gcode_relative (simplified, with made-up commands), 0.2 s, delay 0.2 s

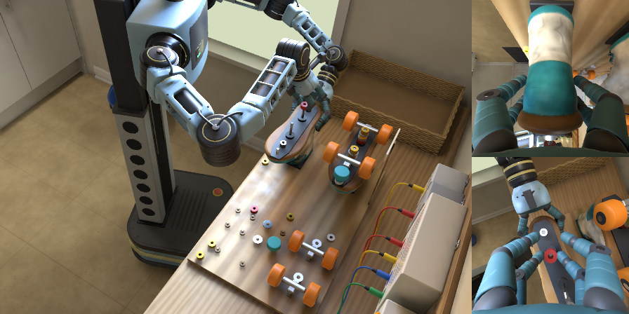R 459 -84 275, 28 34 -90, 77 -64 0, 30, tips 19 -23 131, 19 23 131, -19 18 135, -19 -17 135. L 466 -51 155, -28 -77 -57, 94 -34 0, 66, tips 19 41 131, 19 -41 131, -19 -42 131, -19 42 131. Base. Camera 418 -1084 1118, -11 65 -75, 98 19 2

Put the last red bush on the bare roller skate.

T1 G91 G1 X0.1 Y-0.5 Z-8.7 A0.0 B0.0 C0.0 S29.7
T2 G91 G1 X0.0 Y0.0 Z0.0 A0.0 B0.0 C0.0 S51.7
